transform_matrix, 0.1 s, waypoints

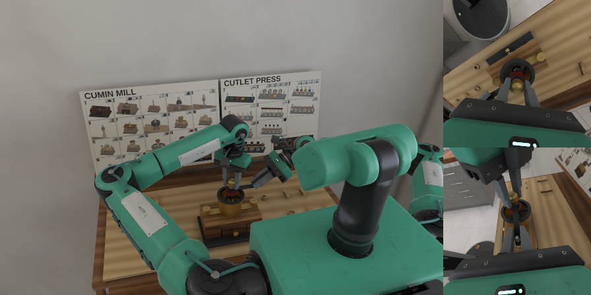R 548 -19 194, -2 82 -58, 100 2 0, 13. L 546 69 214, -1 2 -100, 69 73 1, 29. Camera -290 343 932, 80 -23 -55, -27 -96 0
right matrix: -0.009 1.000 -0.019 0.548 0.577 0.020 0.816 -0.019 0.817 -0.004 -0.577 0.194; gripper: 0.013
left matrix: -0.726 0.687 -0.010 0.546 0.687 0.726 0.022 0.069 0.023 0.009 -1.000 0.214; gripper: 0.029

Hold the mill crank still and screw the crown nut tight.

right matrix: -0.009 1.000 -0.010 0.548 0.573 0.013 0.819 -0.017 0.819 0.002 -0.573 0.193; gripper: 0.000
left matrix: -0.733 0.681 -0.011 0.546 0.680 0.733 0.020 0.069 0.022 0.007 -1.000 0.214; gripper: 0.019
